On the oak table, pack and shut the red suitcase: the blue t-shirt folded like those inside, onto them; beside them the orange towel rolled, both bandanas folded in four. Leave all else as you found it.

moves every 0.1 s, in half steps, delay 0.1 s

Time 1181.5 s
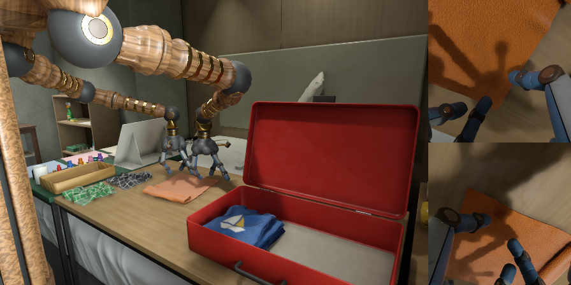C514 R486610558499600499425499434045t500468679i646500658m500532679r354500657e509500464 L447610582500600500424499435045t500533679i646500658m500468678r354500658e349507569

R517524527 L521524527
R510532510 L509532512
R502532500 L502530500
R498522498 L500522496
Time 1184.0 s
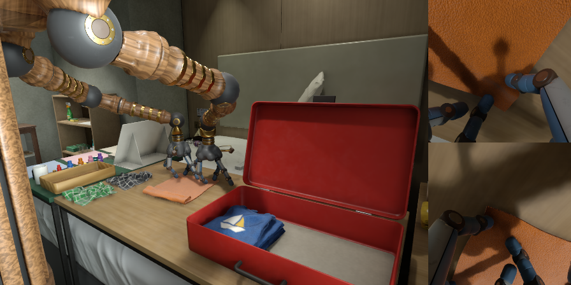C514 R489619563500600500425500434032t500474679i646500658m500526679r354500657e503507467 L450619587500600500424500435030t500523679i646500658m500474679r354500658e354513567

R496504496t500504500m500495500 L498502496t500495500m500505500
R496502494t500504500m500495500 L498502496t500495500m500505500
R496502494t500504500m500496500 L496502496t500495500m500505500
Rt500504500m500496500 L496504496t500495500m500505500
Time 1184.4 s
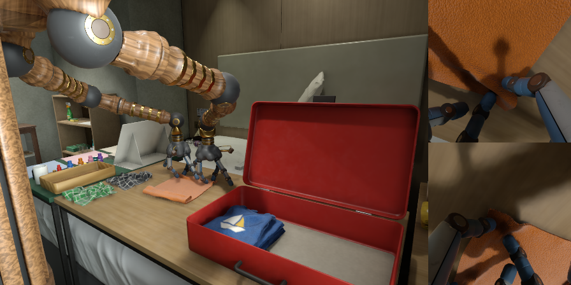C514 R489619563500600500425500434021t500480678i646500658m500520679r354500657e503507467 L450619587500600500424500435017t500517679i646500658m500480679r354500658e353513567

R498504494t500504500m500496500 L496504496t500495500m500505500
R496504494t500504500m500496500 L496502496t500495500m500505500
Rt500504500m500496500 L496504496t500495500m500505500
R498502496t500504501m500496501 L498504496t500495500m499505500
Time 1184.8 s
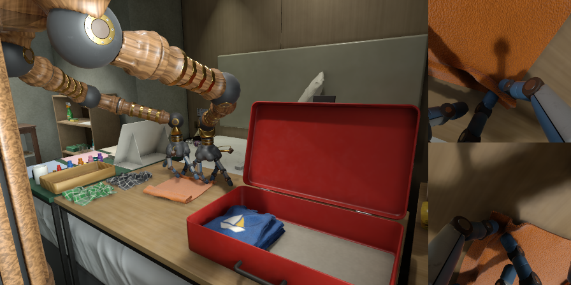C514 R488619562500600500425500434011t500485678i646500658m500515678r354500657e504507467 L449619587500600500424500435005t500511679i646500658m501486679r354500658e353513567

R498504494t500504501m500496501 L498504496t500498500m499503500
R498504494t500504500m500495500 L496504496t500494497i499500501m499509496r501500501
Rt500502499m500498499 Lt500488493i493500506m499517490r505500504
R498506496t500507496i497500502m500489494r503500502 Lt500483490m499524485r507500506
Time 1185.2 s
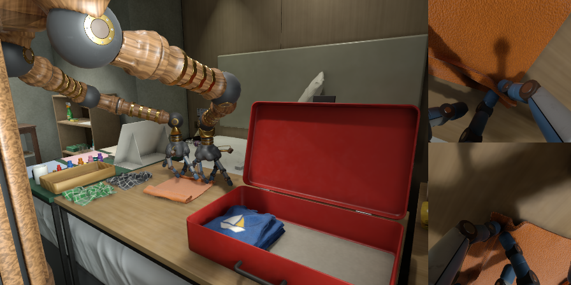C514 R488619562500600500425500434005t500488679i646500658m500513680r354500657e504507467 L449619586500600500424500434003t500509679i644500659m500487680r356500659e352513567

R498504496t500512493i492500506m500482489r507500506 L498504496t500484490i492500506r508500506
Rt500515491i492500506m500477486r508500506 L498504496i492500506r508500506
Ri492500506r508500506 Li492500506r508500506
Ri492500506r508500506 Li492500505r508500505
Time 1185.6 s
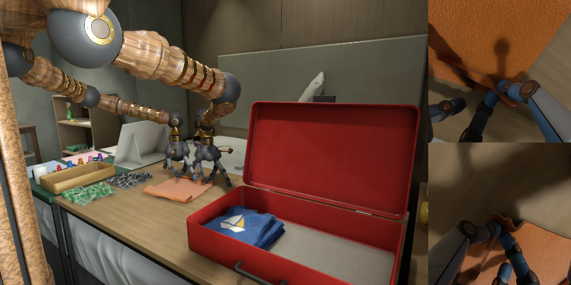C514 R488619562500600500425500434002t500490678i637500664m500511679r363500664e504507467 L449619586500600500425500434002t500509679i634500667m500487679r366500667e352513567

Ri492500505r508500505 Li492500505r508500505
Ri492500505r508500505 Li492500505r508500505
Ri492500505r508500505 Li492500505r508500505
Ri493500504r508500504 Li493500504r508500504
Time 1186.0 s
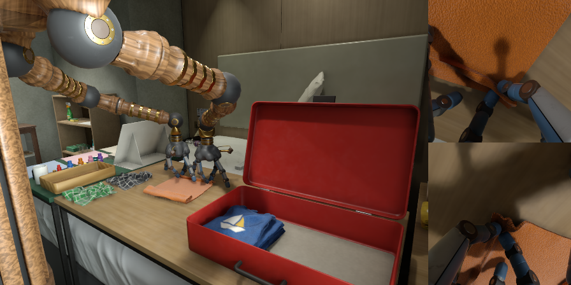C514 R488619562500600500425500434002t500490678i627500671m500511679r372500670e504507467 L449619586500600500425500434002t500509679i624500674m500487679r376500673e352513567

R498498494i493500504r508500504 L498500496i496500502
R498492492i493500504r507500504 L496492494r504500502
R498480490i494500503 L496480492i498500500r504500501
R497466488i495500503r504500503 L494468490r503500501
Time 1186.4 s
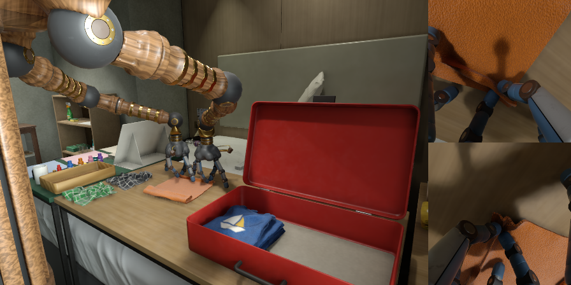C514 R487617561500600500425500434002t500490678i619500675m500511679r381500675e506506466 L449617586500600500424500435002t500509679i619500676m500487679r383500676e351512567

R493458484r504500502 L491460484i497500501
R489458477i498500501 L487458479
R485460473e516474493 L485458475i498500501e488478507
R483462471 L483462473
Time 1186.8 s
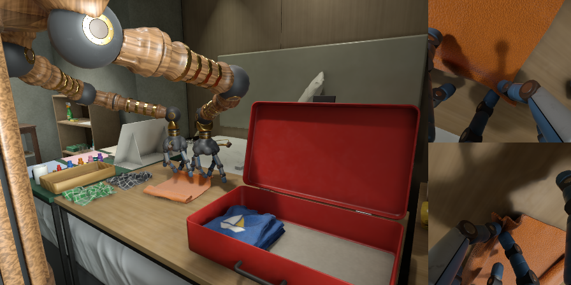C514 R485608557500600500425500434002t500490678i616500677m500511679r385500677e512500462 L446608582500600501424501435002t500509679i616500677m500487679r384500677e346508569

R483462471 L483462471
R483464471 L483464469
R483462471498500500500 L483464471
R483464469 L483464471
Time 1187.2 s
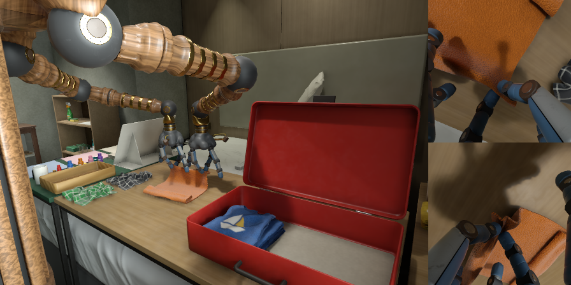C514 R481600551501600500425501434002t500490678i615500677m500511679r385500677e517495459 L442601576500600501424501435002t500509679i616500677m500487679r384500677e341504570

R481464469 L483462471e488484503
R483464469 L481464469e488478505
R481464469e512476491 L481466467
R481466469 L481466467
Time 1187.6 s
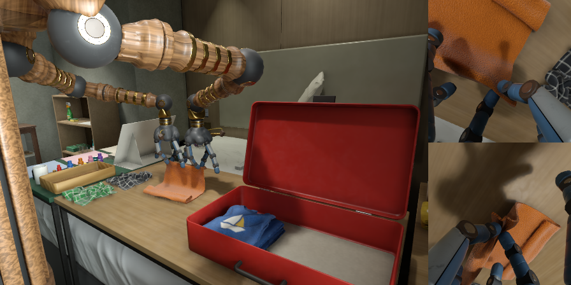C514 R477593545501600500425501434002t500490678i615500677m500511679r385500677e521489455 L438593569500600501424501435002t500509679i616500677m500487679r384500677e336499571

R481466467 L481466469
R480468465 L479468467
R480470465 L480470465
R480474463500500500500 L480472463500500500500
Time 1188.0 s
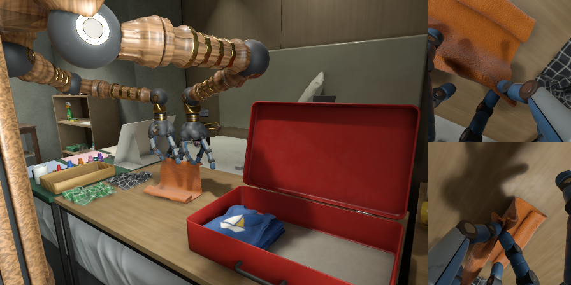C514 R473586538501600500424501434002t500490678i615500677m500511679r385500677e524485452 L434586563500600501424501434002t500509679i616500677m500487679r384500677e331497571

R480474463502500498500e511480488 L480474463500500498500
R478474463e508480490 L478474463502500498500
R478476461502500496500e506484492 L476476463502500498500
R476478461e506486492 L476478461502500496500
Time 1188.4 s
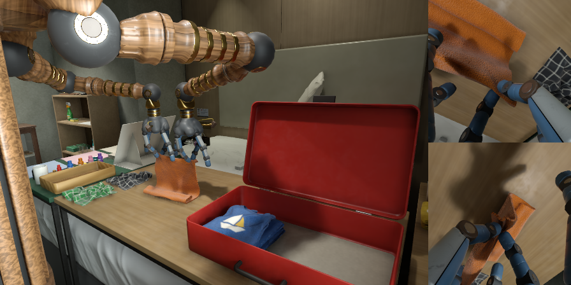C514 R468580530503600503425504435002t500490678i615500677m500511679r385500677e527480449 L429581555502600502424503435002t500509679i616500677m500487679r384500677e326494570

R476480459502500498500e506484492 L476482459
R476484459502500496500 L476484459502500498500e486496497
R476492457502500496500 L476490457504500496500e482494497
R476498457504500496500 L474498457504500494500
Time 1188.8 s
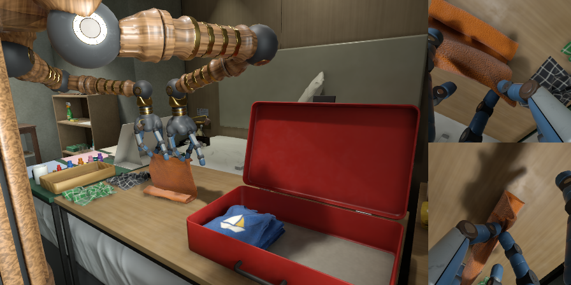C514 R463577522506600505425507435002t500490678i615500677m500511679r385500677e528476447 L424578546505600505425507435002t500509679i616500677m500487679r384500677e320493570

R474506457504500494500 L474508457504500494500
R474512459504500492500 L476514459504500494500
R476518461504500492500 L476518461506500494500
R476522461504500492500 L476520461506500494500
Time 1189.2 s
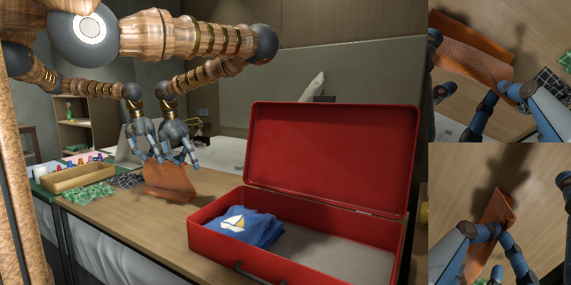C514 R458580513511599509425514435001t500490679i615500677m500510679r385500677e528477447 L418581538510599509425514435002t500509679i616500677m500487679r384500677e315497567

R478524461506500494500 L478522461506500492500
R478526461506500494500 L478526463506500492500e480520489
R480528463506500492500 L480528465506500494500e484524489
R480530465506500492500 L480530465506502494500e485532485
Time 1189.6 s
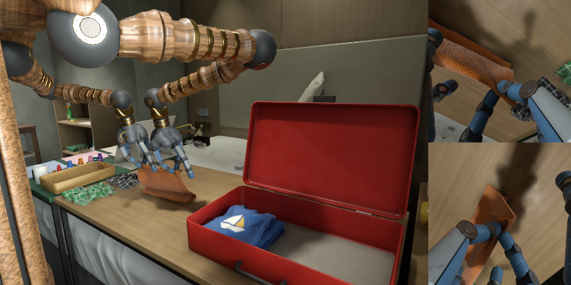C514 R453586506516598514426521436001t500489679i615500677m500510679r385500677e527481449 L414586530516598514426521436002t500508679i616500677m500487679r384500677e310503565

R481532469506500492500 L481532467504500494500e481532485
R481534469504500492500 L481534469504500492500e481530483
R483536469504500494500 L481534469506500492500
R483536471506500494500 L481536469506500494500
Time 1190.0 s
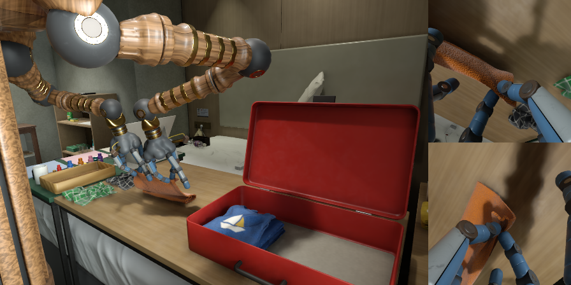C514 R449594500521596517427527437001t500489679i615500677m500510678r385500677e524487452 L410594524521596518427527437002t500508679i616500677m500487680r384500677e306510561

R483536471506500492500 L483536471506500494500
R483536469506500490500 L483536471506500492500
R483536471508500492500e475530521 L483536473506500492500
R483538473508500492500e473532521 L483538473506500492500
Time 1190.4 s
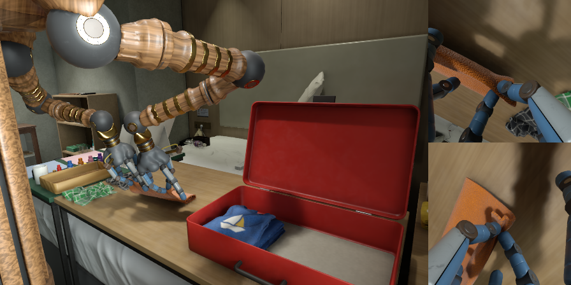C514 R446602494526594523429535439001t500489679i615500677m500510678r385500677e519494456 L407602519526594522429534438002t500508679i616500677m500487680r384500677e301518556

R485536475506500492500e475536517 L485536475506500492500
R489534477504500492500 L487532477506500492500
R491526482504500494500 L491524482506500494500
R493518488504500496500 L493516488504500496500
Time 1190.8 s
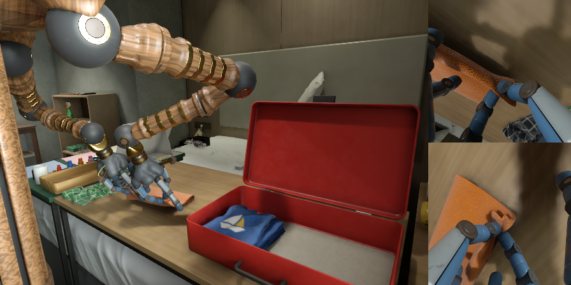C514 R443609490531591526431541440001t500489679i615500677m500510678r385500677e514502459 L404609515531591527431541440002t500508679i616500677m500487680r384500677e297524551

R498510492 L496508492
hold
L500500496
hold
hold
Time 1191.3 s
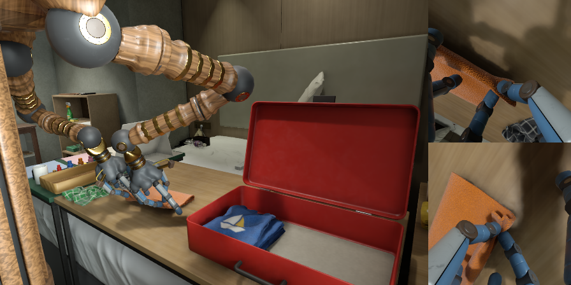C514 R443611489532591527431542441001t500489679i615500677m500510678r385500677e514503459 L404611514532591527431542440002t500508679i616500677m500487680r384500677e297525550

hold
Rt500510493i503500499m500485489r497500499 Lt500490493i502500499m500518488r497500499
R498498496t500491498i514500493m500506497r485500492 L498498498t500510499i514500493m500498496r486500493
R496500494t500469503i521500487m500528501r478500487 L498498496t500527501i521500488m500473500r479500488
R496500494t500466502i523500484m500534502r476500484 L496498494t500537501m499472500
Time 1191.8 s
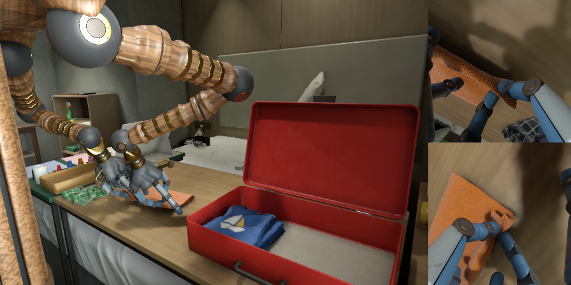C514 R442611489532591527431542441021t500477679i628500671m500517676r372500670e513503459 L403611514532591527431542440019t500520678i629500671m501481677r371500670e296525550

R496498494t500476500i518500487m500531503r482500487 L496498492502500500500i516500488m499470502r484500488
R496498494t500490498 L496498492t500514499i512500491m500484500r489500491
R498500494 L498498492m500492500
R498500494 L498498494
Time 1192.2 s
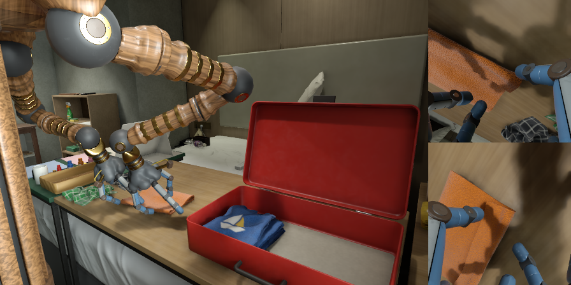C514 R442611488532591527431542441075t500453679i646500657m500547679r354500657e513504460 L403611512532591528431542441075t500547678i645500658m500453679r355500659e296526550

R498498494
L498500496
hold
L500498496
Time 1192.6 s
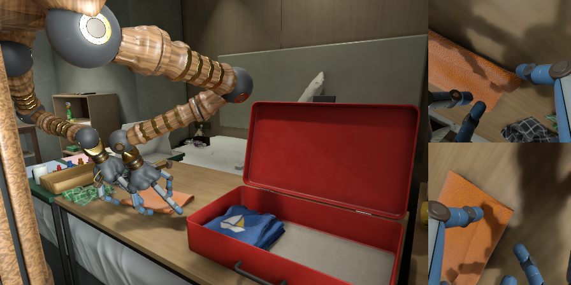C514 R441611487532591527431542441076t500452679i646500658m500548679r354500657e513504460 L402611512532591528431542441076t500548678i646500658m500453679r355500658e296526549

hold
hold
R500494496 L500494498
R500486496500498502500 L500486498
R500478498 L502478498498500502500e507486512
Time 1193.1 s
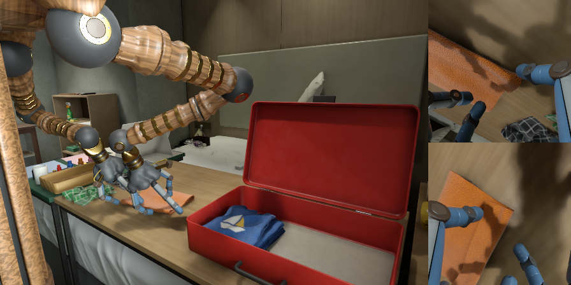C514 R441609487531591527431542440076t500452679i646500658m500548679r354500657e514503459 L402609512532591528431542441076t500548678i646500658m500452679r355500658e296525550

R502472498498500504500 L504474498496500504500e511484515
R504466500494500508500 L502482498e508490508
R506466504494500510500 Le504496502
R504480502496500506500
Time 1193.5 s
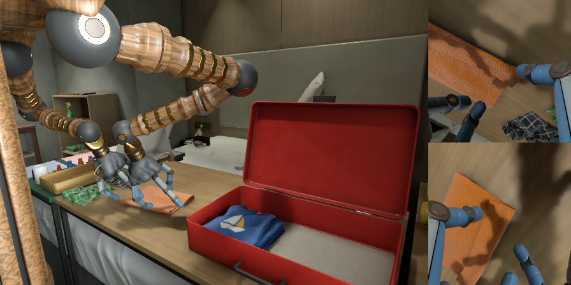C514 R442603488527593524430536439076t500452679i646500658m500548679r354500657e518497457 L403606512530592526431540440076t500548678i646500658m500452679r355500658e297523552

hold
hold
hold
R504498502498500502500t500497500m500503499 L504496502500500502500t500503500m500497500
R510496508 L508492506498500504500
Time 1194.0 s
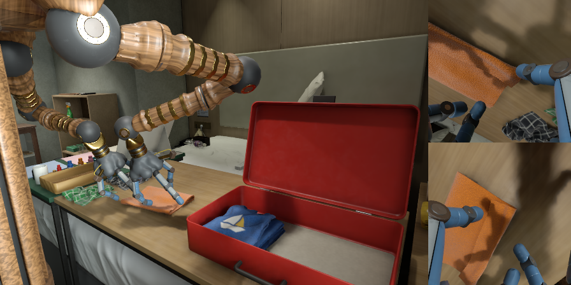C514 R442602488526594523429535438077t500452679i646500658m500548679r354500657e519496456 L403606512530592526431540440076t500548678i646500658m500452679r355500658e298523552

R515494517496500506500m500502500 L513486515496500506500
R517494523494500508500 L517484523494500510500
R521494529492500510500 L521482529491500512500
R525496533490500510500 L525482531489500512500
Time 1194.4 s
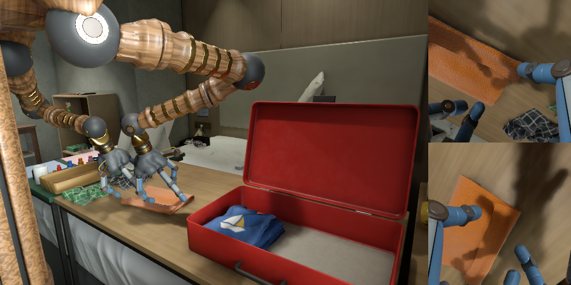C514 R445601493522596519428529437082t500449679i646500658m500551679r354500657e522493453 L405603516525594522428533438082t500551678i646500658m500450679r355500658e302519556

R526496535491500512500 L525486533489500512500
R526498535491502512500 L525492533489500512500
R525500533492502510500 L525496533491500512500e535476524
R524502535494500510500 L525498533492500510500e535478520
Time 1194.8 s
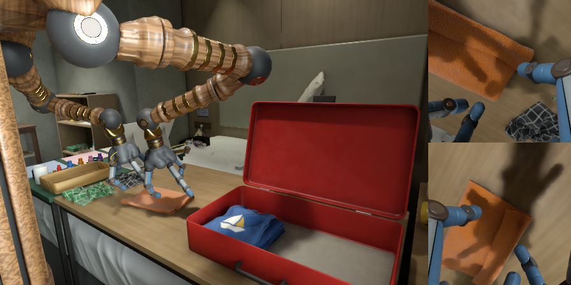C514 R450601501514598512426519436082t500449679i646500658m500551679r354500657e525490449 L411601524516598514426521436082t500551678i646500658m500450679r355500658e309514561

R525504533494500510500 L525500533494500510500e531484517
R523504533494500508500 L524502535494500508500e529486513
R521504531496500508500 L524504535494500508500
R521508529496500508500 L522508535492500508500
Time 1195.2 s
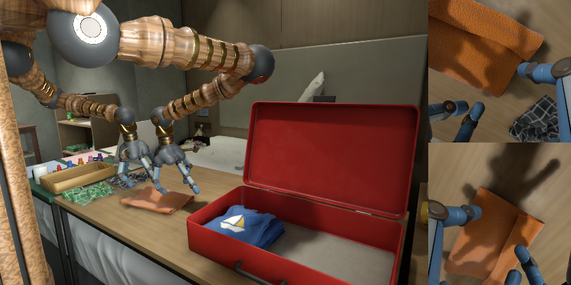C514 R455602509508599506425510435082t500449679i646500658m500551679r354500657e526490448 L416602532509599508425512435082t500551678i646500658m500450679r355500658e316510564

R521512525494500510500 L523510533492500510500
R517514523492500510500e498508502 L521514531492500510500
R513522517494500508500 L517522523494500510500
R508532510496500506500 L511530515494500508500
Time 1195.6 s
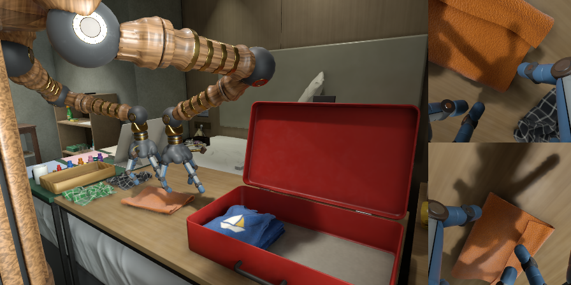C514 R459605514501600500425501434082t500449679i646500658m500551679r354500657e526492448 L420605539502600501424502435082t500551678i646500658m500450679r355500658e322510566

R504538504498500506500 L506536506496500506500
R502538500498500504500 L502540500498500504500e518518497
R500534498 L502538498e514516497
R500530498 L500532498e510514496
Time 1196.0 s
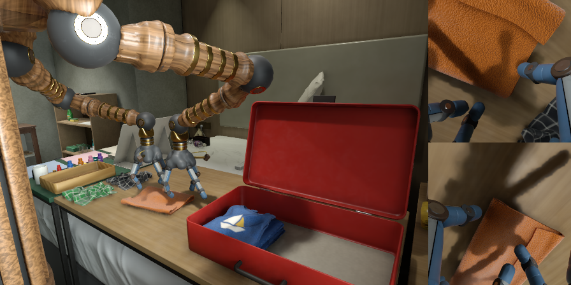C514 R460614516498600497425496434082t500449679i646500658m500551679r354500657e524498448 L421614541497600498424497435082t500551678i646500658m500450679r355500658e326514565

R500522498 L500524498
R500514496 L500514498
R500506496 L498506498
hold
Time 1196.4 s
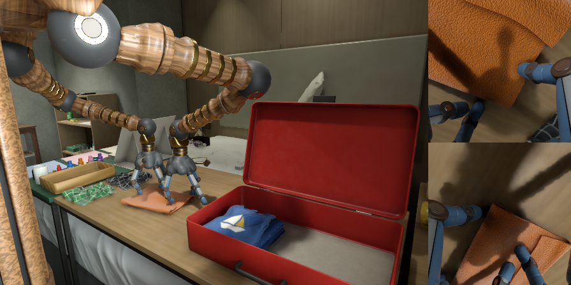C514 R460619516498600497425496434082t500449679i646500658m500551679r354500657e524501448 L421619541497600498424497435082t500551678i646500658m500450679r355500658e327516565

R500498498
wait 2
R500500498
L500500496
hold
R500500498 L500500498
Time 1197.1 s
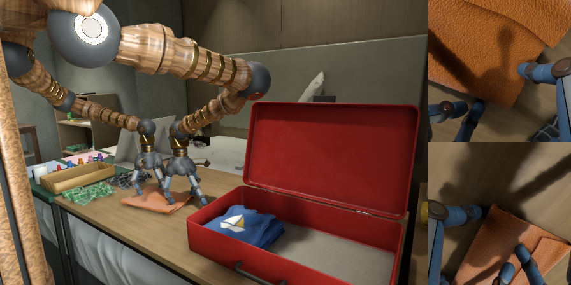C514 R460619516498600497425497434082t500449679i646500658m500551679r354500657e524501448 L421619541498600498424497435081t500551678i646500658m500450678r355500658e326516565

Lt500500501
Rm501500500 L500500498
hold
Lm500499501
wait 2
L500502498
R500500498 Lt500501500
Lm500498501
L500500498
R500502496
Rm500501500
R500500496 L500502496m500497501
Rt500500501
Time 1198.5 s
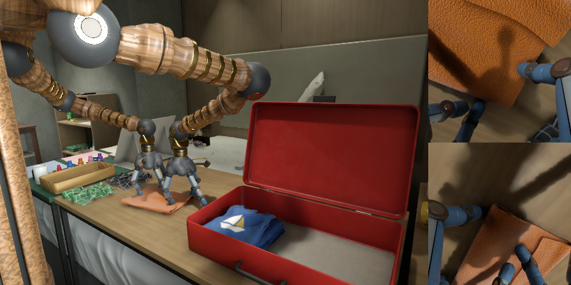C514 R460619516498600498425497434082t500449679i646500658m500551679r354500657e524501448 L421619541498600498424497435081t500551679i646500658m500450679r355500658e326516564

hold
Lt500500499
Lm501497500
Rt500506500m500495500 Lt500494500m500505500
R500500498t500512500m500489500 L500500498t500489500m500511500
Rt500513499m500488500 Lt500489500m500511500
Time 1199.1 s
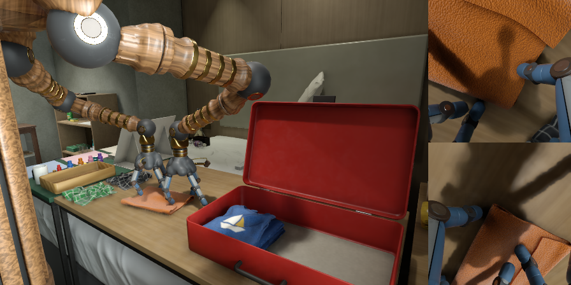C514 R460619516498600498425497434072t500455679i646500658m500547679r354500657e524501448 L421619541498600498424497435072t500545679i646500658m500454679r355500658e326516564

Rt500513500m500488500 Lt500489500m500512500
Rt500512500m500488500 Lt500489500m500512500
Rt500512500m500488500 Lt500489500m500512500
Rt500513500m500487500 Lt500489500m500512500
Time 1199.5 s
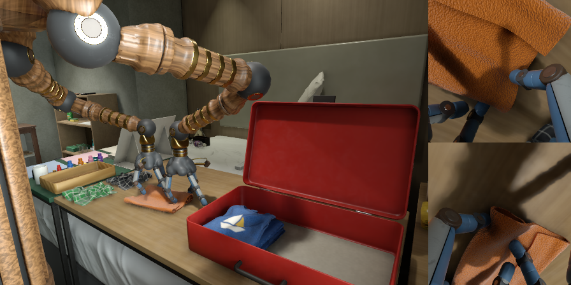C514 R460619516498600497425497434042t500472679i646500658m500533679r354500657e524501448 L421619541498600498424497435043t500531679i646500658m500468679r355500658e326516564

Rt500513500m500487500 Lt500489500m500513500
Rt500506499m500487499 Lt500488500m500513500
R502500498m500496499 Lt500498499m500504498
Rt500506497i499500501m500493496r502500501 Lt500494497i497500502m500510495r503500503
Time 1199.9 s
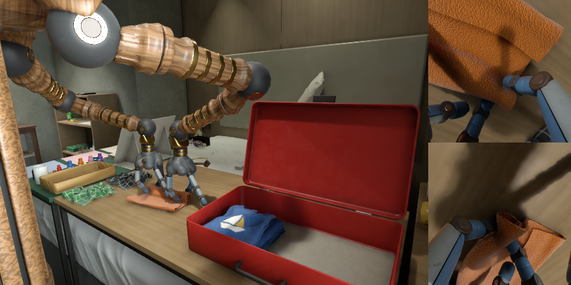C514 R460619516498600497425496434021t500482679i646500658m499522680r354500657e524501448 L421619541497600498424497435021t500520679i646500658m500479680r355500658e327516565

R502500498t500509496i495500504m501490494r505500504 Lt500490496i493500506m500514493r508500506
Rt500510496i491500508m501488494r507500506 Lt500490496i492500506m500514494
Rr508500506 Li492500506r508500506
Rt500505498i492500506r508500506 Li492500506r508500506
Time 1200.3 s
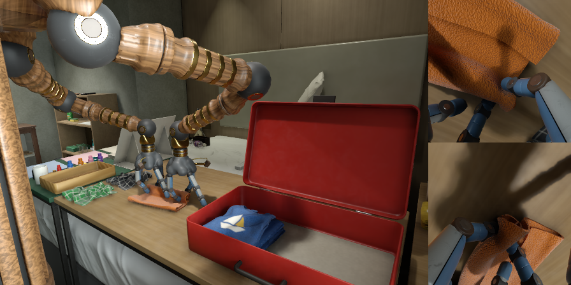C514 R460619516498600497425497434011t500488677i639500664m499519677r361500663e524501448 L421619541497600498424497435014t500517678i637500665m500483678r363500664e327516565

R500500498i492500506r508500506 Li492500505r508500505
Ri492500506r508500505 Li492500505r508500505
R500500496i493500505r508500505 Li492500505r508500505
R500500496i497500502r508500505 Li492500505r508500505
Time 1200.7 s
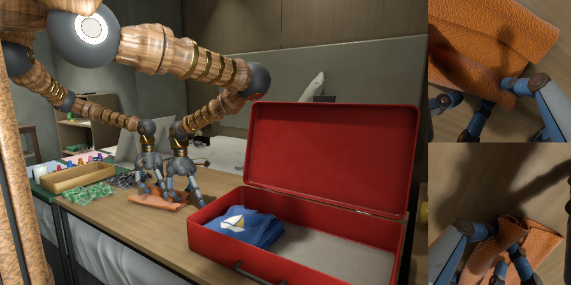C514 R460619516498600497425497434011t500488677i630500671m499518677r371500670e524501448 L421619541497600498424497435014t500517678i627500671m500484678r373500671e327516564

Rr508500505 L500502498i491500505r509500505
Rr509500505 Li492500504r507500504
Rr506500503 L500500498r505500502
Li496500502r503500501
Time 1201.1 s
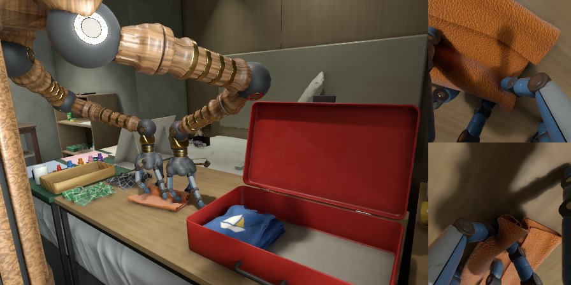C514 R460619516498600498425497434011t500488677i626500673m499518677r381500676e524501448 L421619541497600498424497435014t500517678i618500676m500484678r383500677e327516564

R500502498r503500501 Lr502500501
hold
Rr502500501
R500498498
hold
R500500498
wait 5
L500502498
hold
R502502496
L500500498
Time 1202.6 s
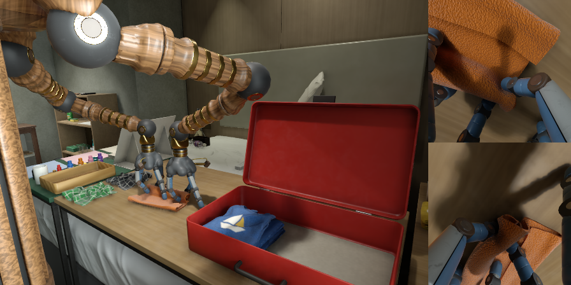C514 R460619516498600497425497434011t500488677i626500673m500518677r384500677e524501448 L421619541497600498424497435014t500517678i616500677m500484678r384500677e327516564

R500500498
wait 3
L500502498
hold
hold
L500500498
hold
hold
L500502498
hold
hold
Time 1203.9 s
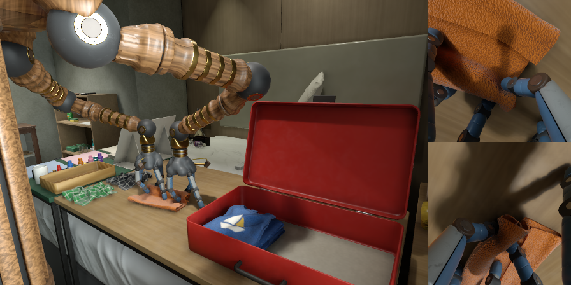C514 R460619516498600497425497434011t500488677i626500673m500518677r384500677e524501448 L421619541497600498424497435014t500517678i616500677m500484678r384500677e327517564

R500494496 L500494498
R500486496 L498488498
R502476498 L498478498
R500466498 L498468498
R500460498 L500460496
